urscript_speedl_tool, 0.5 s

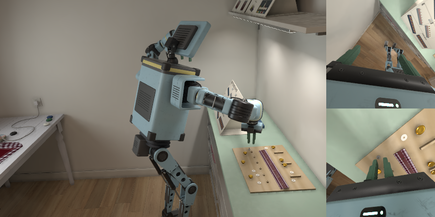R 445 806 1348, 0 100 0, 89 0 -45, 16. L 140 421 2039, 0 100 1, 45 0 -89, 110. Base. Camera 1670, -4 37 93, 100 10 0

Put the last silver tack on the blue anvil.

speedl(in_tool([-0.031, -0.016, 0.016, 0.00, 0.00, 0.00]), a=5) # right
rq_move(217) # right
speedl(in_tool([0.000, 0.000, 0.000, 0.00, 0.00, 0.00]), a=5) # left
rq_move(0) # left
set_base([0.000, 0.000, 0.000])
